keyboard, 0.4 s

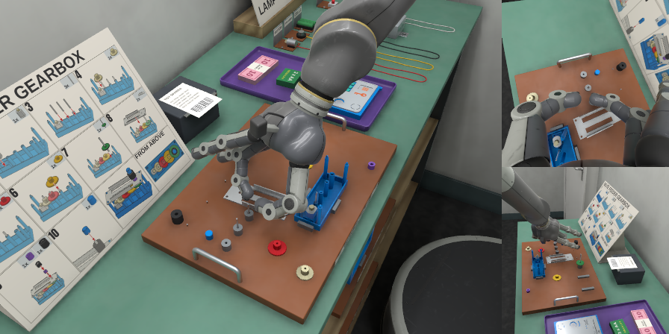R -23 535 465, -49 81 -32, -62 -7 78, 13, tips 0 -19 158, 30 124 157, 0 17 160, -30 121 160. Camera 624, -3 70 71, 100 5 0

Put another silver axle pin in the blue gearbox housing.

> a27 f16 s8 e2
